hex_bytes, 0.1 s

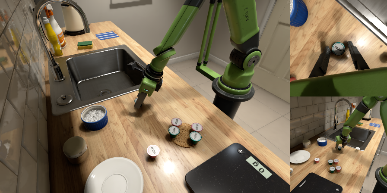R -36 434 491, -39 92 7, 17 0 99, 52. Camera 457, -1 64 77, 100 2 0

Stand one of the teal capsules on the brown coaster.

800800800800800800B10
